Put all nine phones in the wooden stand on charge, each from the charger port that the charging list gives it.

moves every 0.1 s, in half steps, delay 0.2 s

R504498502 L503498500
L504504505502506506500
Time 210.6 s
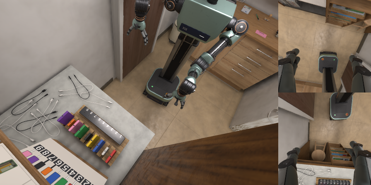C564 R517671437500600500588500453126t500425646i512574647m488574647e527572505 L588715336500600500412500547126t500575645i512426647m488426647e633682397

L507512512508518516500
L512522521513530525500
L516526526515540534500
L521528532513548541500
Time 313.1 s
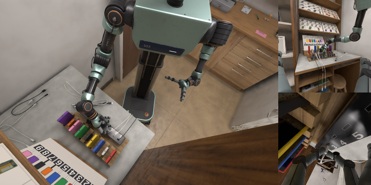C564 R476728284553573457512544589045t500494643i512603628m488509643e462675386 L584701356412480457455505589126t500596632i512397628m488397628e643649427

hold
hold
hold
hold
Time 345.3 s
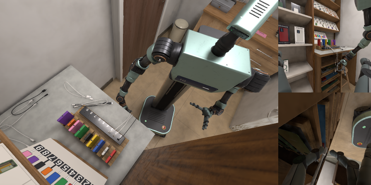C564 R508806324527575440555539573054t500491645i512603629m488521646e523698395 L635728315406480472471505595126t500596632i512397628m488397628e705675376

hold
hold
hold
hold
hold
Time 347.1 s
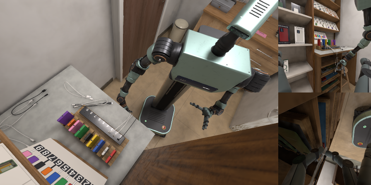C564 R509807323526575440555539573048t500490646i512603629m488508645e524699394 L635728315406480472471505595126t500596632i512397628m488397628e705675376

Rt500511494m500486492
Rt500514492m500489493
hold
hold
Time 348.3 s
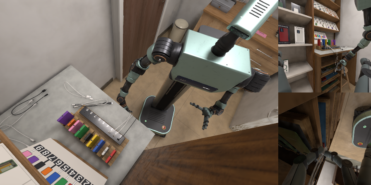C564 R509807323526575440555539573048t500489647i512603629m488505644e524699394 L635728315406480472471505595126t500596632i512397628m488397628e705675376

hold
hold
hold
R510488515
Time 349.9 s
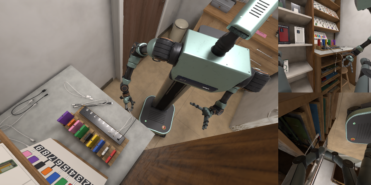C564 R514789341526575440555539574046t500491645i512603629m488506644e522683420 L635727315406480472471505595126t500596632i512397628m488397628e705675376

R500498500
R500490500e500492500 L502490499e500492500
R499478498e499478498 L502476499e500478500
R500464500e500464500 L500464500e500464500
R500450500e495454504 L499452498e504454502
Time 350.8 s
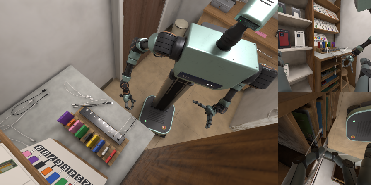C564 R514777341526575440555539574046t500491645i512603629m488506644e521673421 L635715315406480472471505595126t500596632i512397628m488397628e706665376

R500460497e500460500 L499460498e498462501
R500460500e500460500 L499460498e500460500
R500460500e500460500 L502460499e500460500
R500466500e503464495 L502466499e496464498
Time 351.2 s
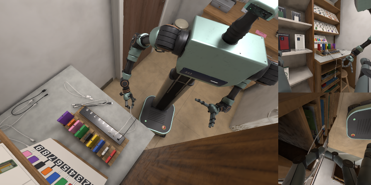C564 R514768341526575440555539573046t500491645i512603629m488506644e521664421 L635707315406480472471505595126t500596632i512397628m488397628e706656376

R502480499e506478492 L500482500e490478498
hold
hold
hold
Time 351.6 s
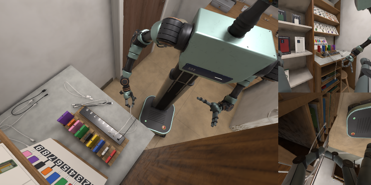C564 R514763341527575440555540573046t500491645i512603629m488506644e522657420 L636701316406480472471505595126t500596632i512397628m488397628e705649376

hold
hold
R499480511
R498458523500496500500
R485436526499488498500
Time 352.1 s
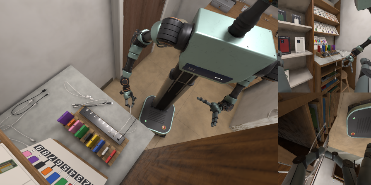C564 R514763341527575440555540573046t500491645i512603629m488506644e522657420 L635701316406480472471505595126t500596632i512397628m488397628e705649376

R467422517495482497500
R449420498492476496500
R437424477489474499500
R434428458484472503500
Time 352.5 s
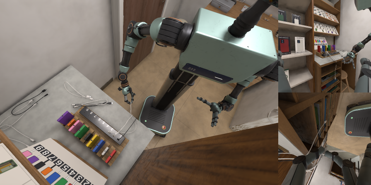C564 R512752345530575441551540576046t500491645i512603629m488506644e510644425 L636701316406480472471505595126t500596632i512397628m488397628e705649376

R438432447481470508500
R445436439483470514500
R448440434487472516500
R441448429496480514500
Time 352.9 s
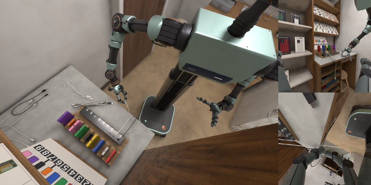C564 R497734338543569442532549581046t500491645i512603629m488506644e490631418 L635701315406480472471505595126t500596632i512397628m488397628e705649376

R433458428506488513500
R433466428513498510500
R443468428514506507500
R459468422511508504500
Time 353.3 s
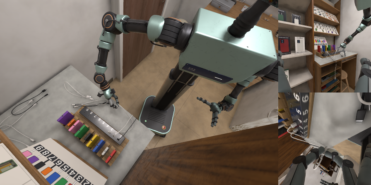C564 R484723324544572447513554583046t500491645i512603629m488506644e480625407 L635701316406480472471505595126t500596632i512397628m488397628e705649376

R477466415508506501500
R494466414
R504464411503500497500
R511460407
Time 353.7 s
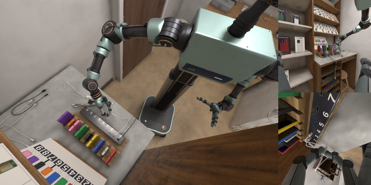C564 R474717307540578452515546587046t500491645i512603629m488506644e481635399 L635701315406480472471505595126t500596632i512397628m488397628e705649376

R514456405502498499500
R517454408
R521450410500498500500
R524448413501496502500
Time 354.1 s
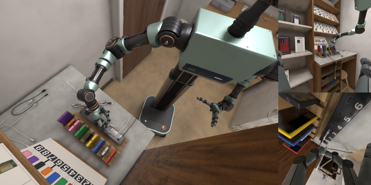C564 R476708287542578454515545588046t500491645i512603629m488506644e486650385 L635701315406480472471505595126t500596632i512397628m488397628e705649376

R522446411501496502500
R521446412501496502500
R519452414503496500500
R512474417503496500500
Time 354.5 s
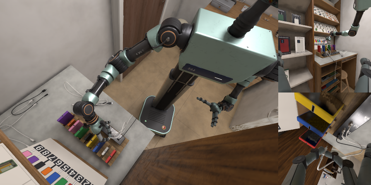C564 R480697268543578455512544589046t500491645i512603629m488506644e491657364 L635701315406480472471505595126t500596632i512397628m488397628e705649376

R508498425501496502500
R507522452501496502500
R503534485 L501498502
R500522500
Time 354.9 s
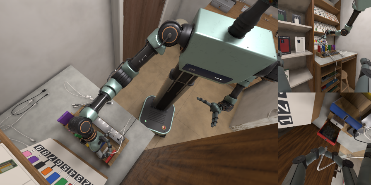C564 R482692251545579458510542590046t500491645i512603629m488506644e497655342 L635701315406480472471505595126t500596632i512397628m488397628e705649376

hold
hold
hold
R501504504500498497500
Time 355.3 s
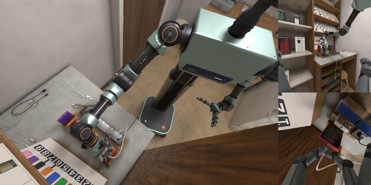C564 R483697247545580459508542591046t500491645i512603629m488506644e498655338 L635701315406480472471505595126t500596632i512397628m488397628e705649376

R501510504499498493500
R501508504
R501504504
R503506503500498500500
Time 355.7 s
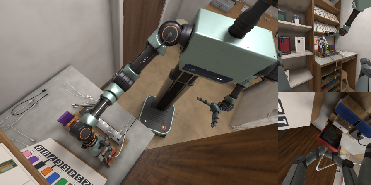C564 R483698247547579460508541591046t500491645i512603629m488506644e498655338 L635701315406480472471505595126t500596632i512397628m488397628e705649376

R501508502
R501508502
R501510502
R501512502
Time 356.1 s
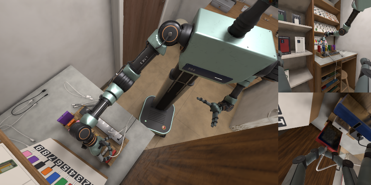C564 R483699247548578460508542590046t500491645i512603629m488506643e498655337 L635701315406480472471505595126t500596632i512397628m488397628e705649376

R501514502
R501514502
R501516502
R500518500
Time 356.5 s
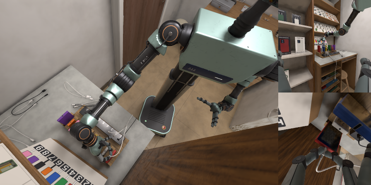C564 R483700247548578460508542590046t500491645i512603629m488505643e499655337 L636701315406480472471505595126t500596632i512397628m488397628e705649376

R500516500
R501516502
Rt500506498
Rt500510496
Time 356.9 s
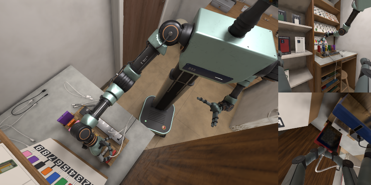C564 R483701247548578459508542590047t500490645i512603629m488505643e499655337 L636701315406480472471505595126t500596632i512397628m488397628e705649376

Rt500514493
R498510501t500518491
R498504501t500520490
Rt500522489
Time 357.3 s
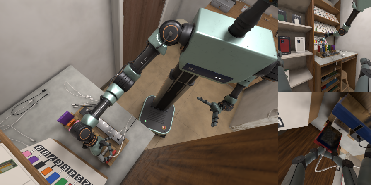C564 R483701247548578459508542590047t500490645i512603629m488504642e499655337 L636701316406480472471505595126t500596632i512397628m488397628e705649376

hold
hold
hold
Rt500491501m500510500
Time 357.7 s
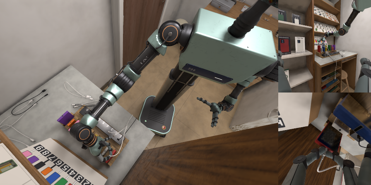C564 R483701247548578460508542590044t500494644i512603629m488507643e499655337 L635701315406480472471505595126t500596632i512397628m488397628e705649376

Rt500486502m500508499
Rt500483502m500508498
Rm500511500
Rt500502500m500514502
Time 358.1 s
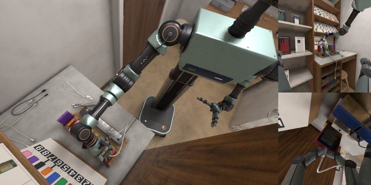C564 R483702247548578460508542591052t500488644i512603629m488511642e499655337 L635701315406480472471505595126t500596632i512397628m488397628e705649376

Rt500509499m500519505
Rt500510499m500519505
Rm500519504
Rm500518504
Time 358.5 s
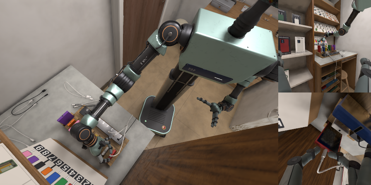C564 R483702247548578460508542591061t500482646i512603629m488517640e499655337 L635701315406480472471505595126t500596632i512397628m488397628e705649376

hold
Rt500501500m500514504
Rm500512504
R499504506m500510504
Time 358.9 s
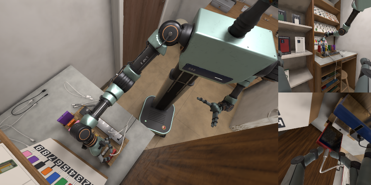C564 R483701247548578460508542591056t500488645i512603629m488521640e499655337 L636701315406480472471505595126t500596632i512397628m488397628e705649376

R492486509m500508504
R483462517m500506504
R473434527m500502503
R470422543502496499500t500499500m500497502
R474452571504490499500m500496501
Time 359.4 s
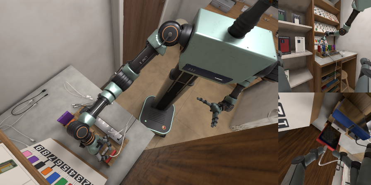C564 R480696249548578460508541591060t500489645i512603629m488527645e497654338 L635701315406480472471505595126t500596632i512397628m488397628e705649376

R480494595509484498500m500496501
R486520602512480498500
R490528604512478498500
R499534602510478497500
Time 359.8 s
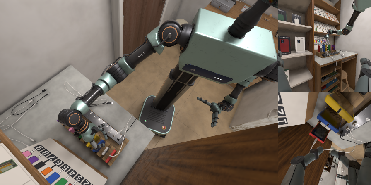C564 R475689266551580468501537593059t500488645i512603629m488524646e489652349 L635701315406480472471505595126t500596632i512397628m488397628e705649376

R506536601511476494500
R516538601511474491500
R524538597509476490500
R531540594510476487500
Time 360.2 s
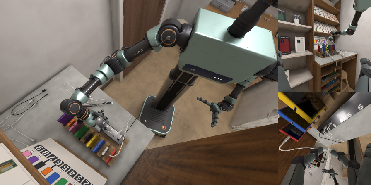C564 R475697288558580484486530594058t500488645i512603629m488523647e486651362 L635701315406480472471505595126t500596632i512397628m488397628e705649376

R539540590508476485500
R547540588506476482500
R553540583505478481500
R558540579506480479500
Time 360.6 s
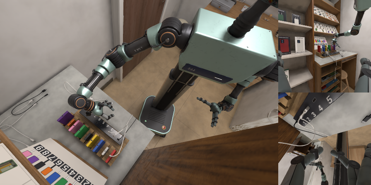C564 R483706309567574500471526592058t500488645i512603629m488523647e486652374 L635701315406480472471505595126t500596632i512397628m488397628e705649376

R564540577505480478500
R569540573502482477500
R572540571499484477500
R573540569498486478500
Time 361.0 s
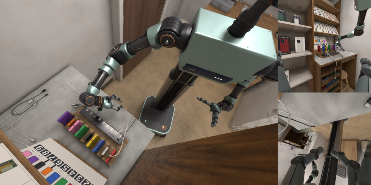C564 R496715326577562513462529588058t500488645i512603629m488523647e490655383 L635701315406480472471505595126t500596632i512397628m488397628e705649376

R572542565495488481500
R574548561492488484500
R575554560490488485500
R574558555487490490500
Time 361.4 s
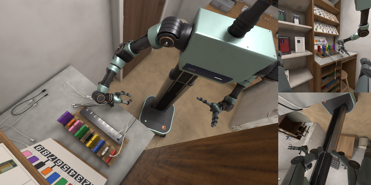C564 R512724341585550519459538583058t500488645i512603629m488523647e498660391 L635701315406480472471505595126t500596632i512397628m488397628e705649376

R571562551485490494500
R568566547480488498500
R567572546477488501500
R564576546475486505500
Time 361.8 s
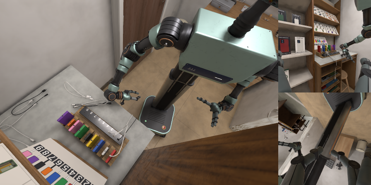C564 R528737353586546521455550574058t500488645i512603629m488523647e509665397 L635701315406480472471505595126t500596632i512397628m488397628e705649376

R560576544474482509500
R556582545470476514500
R550584542469472516500
R547586541466466518500
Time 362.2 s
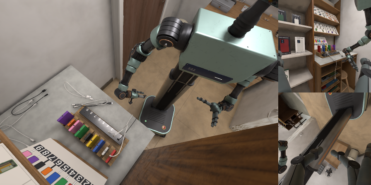C564 R542754363582553522445561557058t500488645i512603629m488523647e522669401 L635701315406480472471505595126t500596632i512397628m488397628e705649376

R542584538464460519500
R537582535463452521500
R529576528463448521500
R525570524463444518500
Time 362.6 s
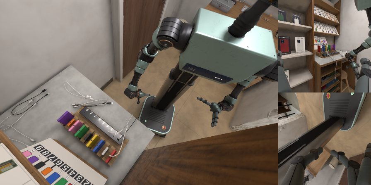C564 R551771371569567526428563528058t500488645i512603629m488523647e535672402 L636701315406480472471505595126t500596632i512397628m488397628e705649376

R518560516467444517500
R514550507469446516500
R511542501472448513500
R509530498479456509500
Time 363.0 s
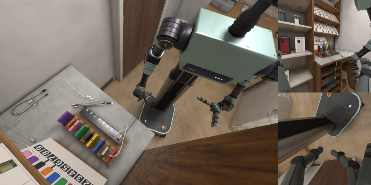C564 R556789377545584529419552474058t500488645i512603629m488523647e546673400 L636701315406480472471505595126t500596632i512397628m488397628e705649376

R506520495485466507500
R503510497491482505500
R500502500497494503500
hold
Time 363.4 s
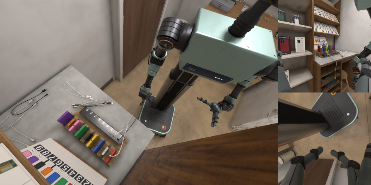C564 R558795376531591528429541443058t500488645i512603629m488523647e553674398 L636701315406480472471505595126t500596632i512397628m488397628e705649376

hold
B500500501
B498501511
B496503528
B494505544
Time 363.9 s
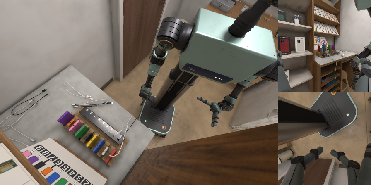C564 R558795376530591527429540442058t500488645i512603629m488523647e554674399 L636701315406480472471505595126t500596632i512397628m488397628e705649376

B493506551
B493505546
B495504533
R499500498
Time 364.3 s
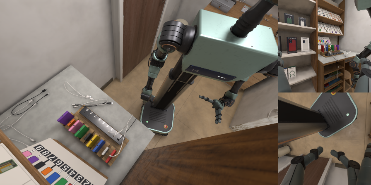C564 R559795372526591531436540435058t500488645i512603629m488523647e553674394 L644701320410480462460505591126t500596632i512397628m488397628e706649389

hold
hold
hold
hold
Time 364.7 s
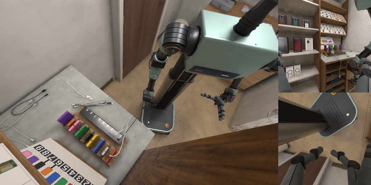C564 R561795370524592532440540431058t500488645i512603629m488523647e553674391 L648701324412480456454505589126t500596632i512397628m488397628e706649395

hold
R500500500
R500508500e500510500 L499508498e500510500
R499522498e500524500 L499522498e500524500
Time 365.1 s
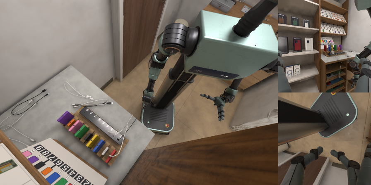C564 R561795370525591532440540431058t500488645i512603629m488523647e553674391 L648701323412480456455505589126t500596632i512397628m488397628e706649395

R499536498e500536500 L499536498e500536500
R499548498e499544493 L499548498e496546498
R500552500e498546491 L500550500e495550497
R500546500e501542494 L500544500e496544498
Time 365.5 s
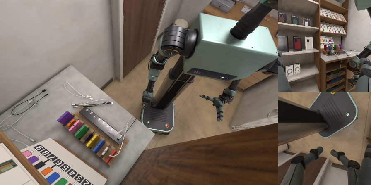C564 R561799370525591532440540431058t500488645i512603629m488523647e553678391 L648704323412480456455505589126t500596632i512397628m488397628e706653395

R500540500e499540498 L499542498e499542498
R500538500e501540502 L499538498e500540500
R499538498e501540502 L499538498e501538502
R499540498e501542502 L500540500e501540502
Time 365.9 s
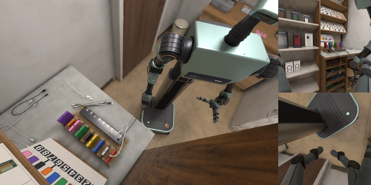C564 R561811370525591532440540431058t500488645i512603629m488523647e553688389 L648716324412480456455505589126t500596632i512397628m488397628e705664395

R500540500e500542500 L500540500e500540500
R498540501e500540503 L499538498e500540500
R499530498e500538510 L499530498e505534503
R500514500e502524514 L500516500e508520504
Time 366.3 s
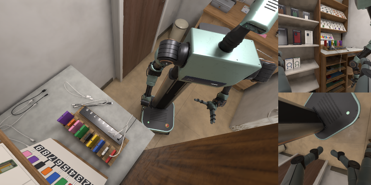C564 R561819370525591532440540431058t500488645i512603629m488523647e553697389 L648725324412480456455505589126t500596632i512397628m488397628e705672395

R500504500 L500504500
hold
hold
hold
